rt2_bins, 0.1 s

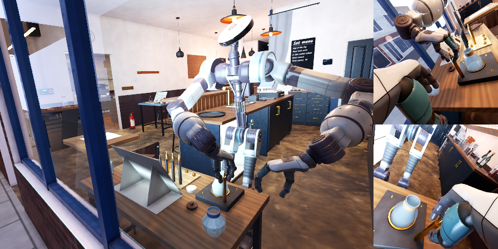R 569 216 880, -4 4 -100, -96 29 5, 20, tips 21 37 153, 34 78 155, 9 78 154. L 569 432 892, 13 -23 -96, -47 84 -26, 68, tips 21 -14 153, 34 -102 155, 9 -102 154. Base. Camera 1310 658 1338, -73 -65 -22, -65 76 -6

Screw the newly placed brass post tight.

0 128 128 128 128 128 174 212 128 128 128 128 128 128 128 128 128 128 128 128 128 128 128 109 128 128 128 128 128 128 128 128 128 128 128 128
